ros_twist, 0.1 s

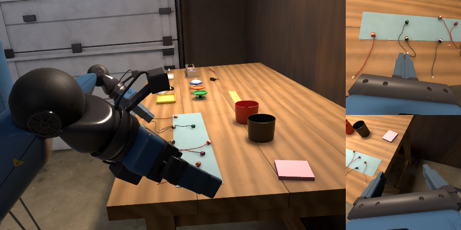R 530 -232 152, 71 30 -64, 39 -92 0, 94. L 482 337 43, 69 -21 -69, -29 -96 0, 3. Camera 477 -613 377, 9 94 -33, 99 -12 -8

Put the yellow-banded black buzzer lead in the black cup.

right_twist: {linear: {x: -0.001, y: 0.000, z: 0.000}, angular: {x: 0.00, y: 0.00, z: 0.00}}
right_gripper: {position: 0.094}
left_twist: {linear: {x: 0.167, y: -0.050, z: 0.138}, angular: {x: -0.01, y: -0.06, z: -0.04}}
left_gripper: {position: 0.000}
